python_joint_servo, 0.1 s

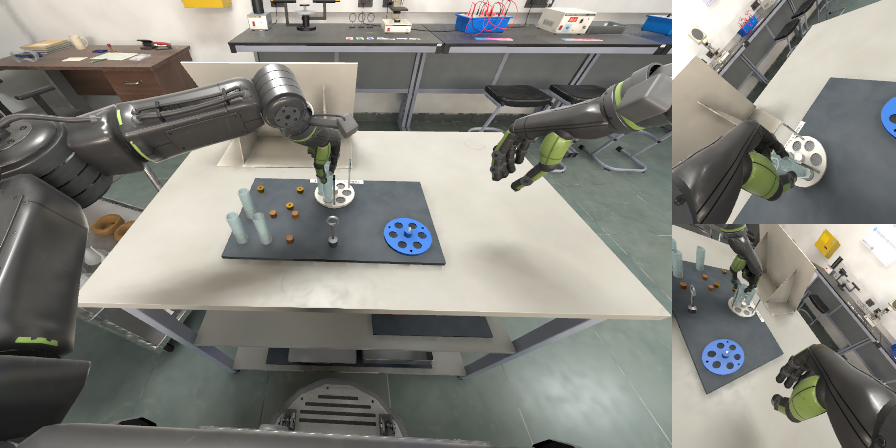R joints 85 69 -51 113 93 -86 14, 437 -278 1029, 0 0 -100, 86 51 0, 16, tips 15 31 124, 22 62 125, 4 62 125, -13 62 121, -28 65 109. L joints 99 29 -88 95 73 -68 44, 548 40 947, 0 0 -100, -90 43 0, 9, tips 15 -30 124, 16 -63 125, 7 -45 62, -10 -43 56, -22 -42 50. Torso joints 307. Base. Head 2 48. Camera 101 2 1274, 67 3 -74, 4 -100 0
right.servo_j([1.487, 1.204, -0.898, 1.967, 1.621, -1.497, 0.242])
right.gripper.move(0.016)
right.move_thumb(0.015, 0.031, 0.124)
right.move_index(0.022, 0.062, 0.125)
right.move_middle(0.004, 0.062, 0.125)
right.move_ring(-0.013, 0.062, 0.121)
right.move_little(-0.028, 0.065, 0.109)
left.servo_j([1.724, 0.512, -1.528, 1.657, 1.279, -1.195, 0.775])
left.gripper.move(0.009)
left.move_thumb(0.015, -0.030, 0.124)
left.move_index(0.016, -0.063, 0.125)
left.move_middle(0.007, -0.045, 0.062)
left.move_ring(-0.010, -0.043, 0.056)
left.move_little(-0.022, -0.042, 0.050)
torso.move(0.307)
base.move(0.000, 0.000, 0.000)
head.move(0.041, 0.838)

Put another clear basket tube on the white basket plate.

right.move_thumb(0.015, 0.030, 0.124)
right.move_middle(0.004, 0.063, 0.125)
left.servo_j([1.722, 0.509, -1.528, 1.652, 1.277, -1.194, 0.774])
left.gripper.move(0.000)
left.move_thumb(0.016, -0.040, 0.121)
left.move_index(0.017, -0.053, 0.122)
left.move_ring(-0.010, -0.043, 0.055)
left.move_little(-0.021, -0.042, 0.050)
